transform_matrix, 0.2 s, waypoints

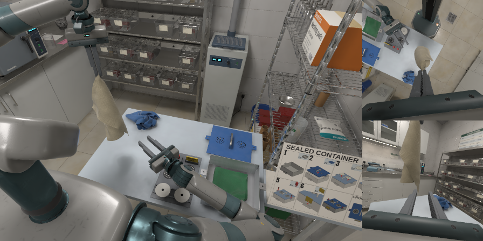R 514 32 201, 52 85 -6, 85 -52 1, 38. L 552 212 506, 0 0 -100, -59 81 0, 2. Base. Camera -52 -285 912, 71 19 -68, 27 -96 2
right matrix: 0.018 0.851 0.524 0.514 0.055 -0.524 0.850 0.032 0.998 0.014 -0.056 0.201; gripper: 0.038
left matrix: -0.811 -0.585 0.004 0.552 -0.586 0.811 -0.001 0.212 -0.002 -0.003 -1.000 0.506; gripper: 0.002
base: 0.000 0.000 0.000

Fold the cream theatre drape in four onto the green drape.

right matrix: -0.032 0.786 0.618 0.512 -0.020 -0.618 0.786 0.051 0.999 0.013 0.035 0.205
left matrix: -0.814 -0.580 -0.004 0.553 -0.580 0.814 -0.002 0.212 0.004 0.001 -1.000 0.523; gripper: 0.003
base: 0.000 0.000 -0.001
